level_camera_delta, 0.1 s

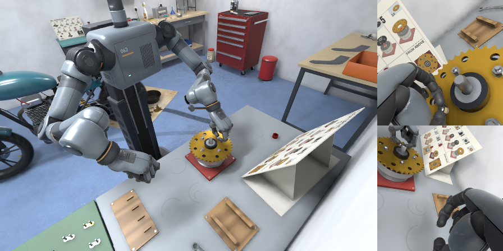R -170 477 313, 0 100 0, 100 0 0, 7, tips 17 30 108, 25 63 109, 6 44 74, -13 40 67. L 105 567 553, 0 100 0, -65 0 76, 1, tips 17 -33 108, 25 -56 110, 6 -45 64, -13 -42 57. Base. Camera 668, -4 66 75, 100 6 0

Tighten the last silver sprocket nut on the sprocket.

R500500500500500500501t500500500i500500500m500500500r500500500 L501501500500512500499t506472482i498527476m500500500r500500500 B500500500
